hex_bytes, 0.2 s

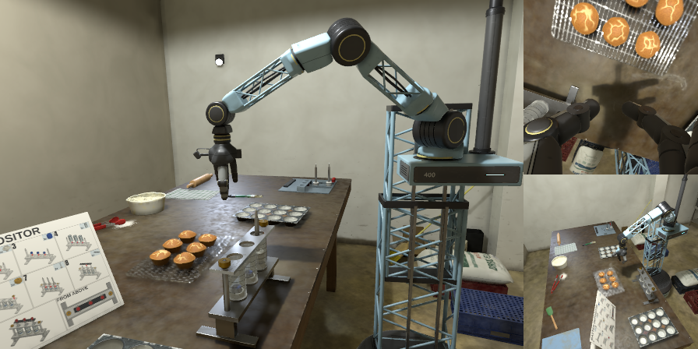R -142 298 1187, 0 100 3, -2 -3 100, 30, tips 0 -27 175, 30 122 159, 0 26 178, -30 125 157. Base. Camera 566, -1 20 98, 100 3 0

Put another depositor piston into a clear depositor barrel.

800800800800800800CD88008008008008008008008008008008008005E98196AD
